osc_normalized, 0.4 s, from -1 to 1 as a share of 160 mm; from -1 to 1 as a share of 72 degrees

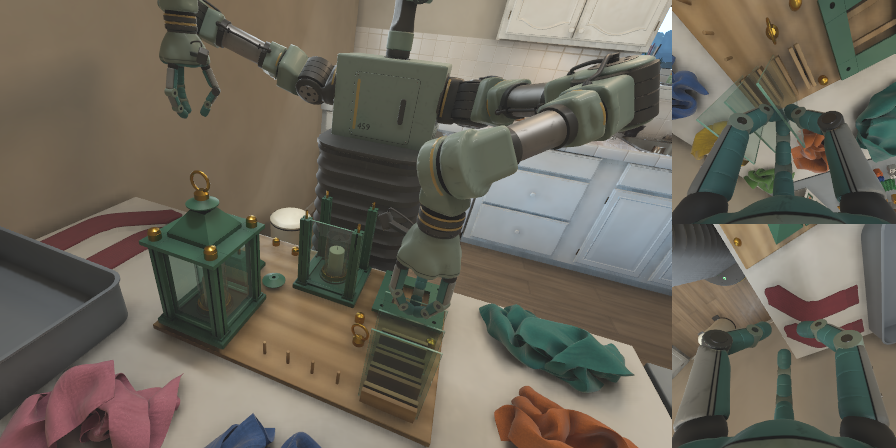R 370 -371 360, 0 0 -100, 55 -83 0, 34, tips 0 -25 146, 22 13 146, -22 13 146. L 547 198 170, -2 0 -100, -100 0 2, 0, tips 0 9 146, 5 -4 146, -5 -4 145. Base. Camera 963 186 530, -83 -27 -50, -36 93 9

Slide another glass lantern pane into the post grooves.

[0.002, 0.002, 0.000, 0.000, 0.000, 0.000, 0.51, 0.000, 0.000, 0.000, 0.000, 0.000, 0.000, 0.000, 0.000, 0.000, -0.001, 0.001, 0.517, 0.000, 0.000, 0.000, 0.70, 0.000, 0.000, 0.000, 0.005, 0.006, 0.005, -0.004, 0.006, 0.005, 0.000, 0.000, 0.000]
